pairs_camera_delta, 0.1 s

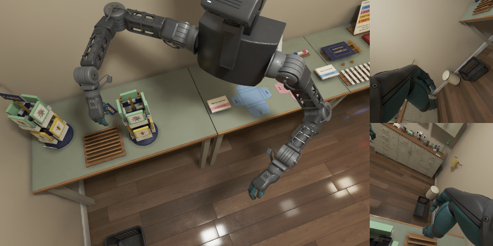R -364 -22 1025, 5 39 92, 7 92 -39, 27, tips 15 18 125, 15 75 126, 6 44 74, -10 40 66. L 324 319 993, 1 83 56, 88 -28 39, 24, tips 15 -27 125, 24 -66 126, 6 -66 125, -10 -40 66. Base. Camera 1311, -1 -47 -88

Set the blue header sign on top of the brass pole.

R: position x=-29 y=-5 z=+39 rotation rx=-0.2 ry=+11.3 rz=+13.8 grip=-1 thumb thumb_x=+0 thumb_y=+0 thumb_z=+0 index index_x=+0 index_y=+0 index_z=+0 middle middle_x=+0 middle_y=+0 middle_z=+0 ring ring_x=+0 ring_y=+0 ring_z=+0 | L: position x=+0 y=+0 z=+0 grip=+1 thumb thumb_x=+0 thumb_y=+0 thumb_z=+0 middle middle_x=+0 middle_y=-1 middle_z=-1 ring ring_x=+0 ring_y=+0 ring_z=+0 | base forward=+0 left=+0 turn_left=+0.0
